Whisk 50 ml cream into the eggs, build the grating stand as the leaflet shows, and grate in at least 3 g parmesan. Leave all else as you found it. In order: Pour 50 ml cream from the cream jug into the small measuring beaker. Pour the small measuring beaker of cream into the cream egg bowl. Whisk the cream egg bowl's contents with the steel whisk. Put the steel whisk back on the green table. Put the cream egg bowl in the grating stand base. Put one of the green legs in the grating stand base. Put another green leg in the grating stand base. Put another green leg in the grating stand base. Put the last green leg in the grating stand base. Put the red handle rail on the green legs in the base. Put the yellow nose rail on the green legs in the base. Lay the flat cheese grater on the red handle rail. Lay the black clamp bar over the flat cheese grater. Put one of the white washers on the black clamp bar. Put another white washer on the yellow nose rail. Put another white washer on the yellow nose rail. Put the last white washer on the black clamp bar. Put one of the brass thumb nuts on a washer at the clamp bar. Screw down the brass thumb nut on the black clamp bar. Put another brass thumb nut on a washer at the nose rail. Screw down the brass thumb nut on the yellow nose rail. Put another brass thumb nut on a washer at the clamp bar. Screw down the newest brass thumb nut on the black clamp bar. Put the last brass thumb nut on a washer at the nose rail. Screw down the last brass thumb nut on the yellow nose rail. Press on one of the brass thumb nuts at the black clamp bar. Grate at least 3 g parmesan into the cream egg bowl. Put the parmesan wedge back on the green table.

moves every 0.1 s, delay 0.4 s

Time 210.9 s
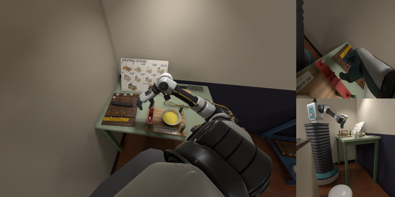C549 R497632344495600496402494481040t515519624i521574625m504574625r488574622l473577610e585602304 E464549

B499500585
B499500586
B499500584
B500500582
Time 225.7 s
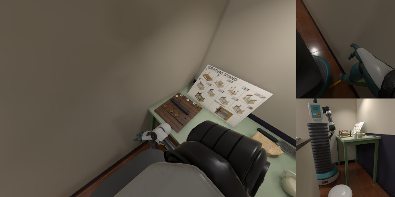C549 R499693305499596473406509534090t515514624i527643597m504596625r483645598l462623585e561630245 E464549

B502498547
B503497559
B503497564
B503497561
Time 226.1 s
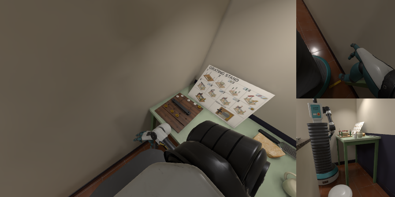C549 R499693305499596473406509533090t515514624i527643597m504596625r483645598l462623585e561630245 E464549

B502498550
B501498535
hold
hold
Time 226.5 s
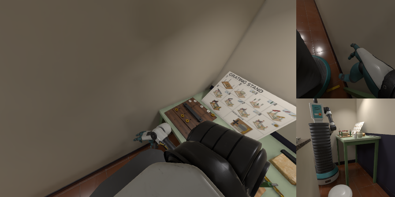C549 R498693305499596473406509533090t515514624i527643597m504596625r483645598l462623585e561630243 E464549

hold
hold
hold
R499500502499500499500
